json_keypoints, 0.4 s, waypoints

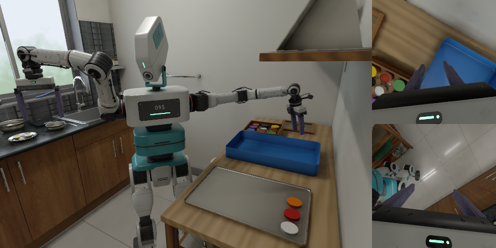R 138 -506 359, 0 0 -100, 0 -100 0, 128. L 160 826 128, 4 22 -97, 99 -16 1, 61. Base. Camera 1190 -137 614, -92 23 -32, 26 97 -3
{"right": {"points": [137.8, -506.3, 479.2, 137.8, -432.4, 359.2, 137.7, -580.4, 359.3]}, "left": {"points": [154.7, 799.1, 245.0, 199.9, 819.6, 128.5, 119.9, 832.2, 127.9]}, "base": [0.0, 0.0, 0.000]}

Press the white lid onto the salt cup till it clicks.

{"right": {"points": [138.0, -506.7, 479.0, 137.9, -432.7, 359.0, 137.9, -580.7, 359.1]}, "left": {"points": [265.3, 692.0, 234.1, 318.6, 699.4, 118.3, 239.8, 736.5, 117.2]}}
